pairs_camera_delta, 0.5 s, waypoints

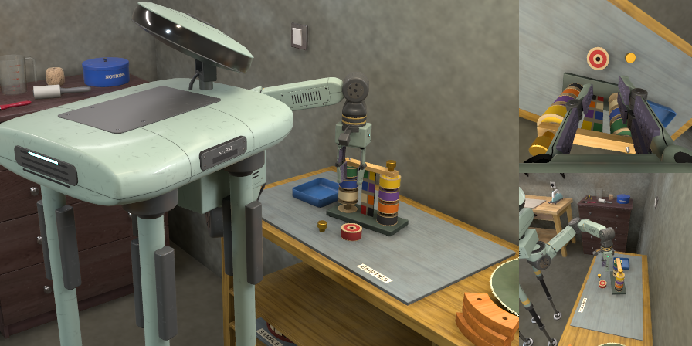R 247 8 1845, 0 93 37, -90 -17 41, 38. Base. Camera 866, 0 -93 -37

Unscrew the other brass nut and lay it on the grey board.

position x=+90 y=-71 z=-9 rotation rx=+0.2 ry=+30.6 rz=+11.9 | base forward=+0 left=+0 turn_left=+0.0
